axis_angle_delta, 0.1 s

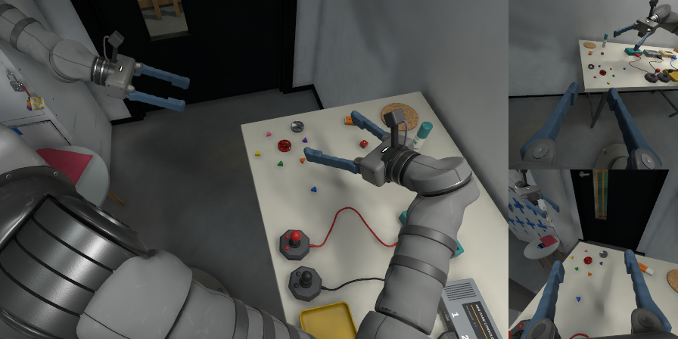R 518 -328 146, 33 85 -40, 94 -33 8, 124. L 457 48 144, 46 -79 -40, -87 -50 0, 60. Camera 57 -454 727, 44 33 -84, 53 -84 -5

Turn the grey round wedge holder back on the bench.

right position: 4.3 4.8 -2.3; rotation: -0.39 0.22 0.89 11.2
left position: -0.2 0.8 0.1; rotation: 0.57 0.80 -0.18 0.4
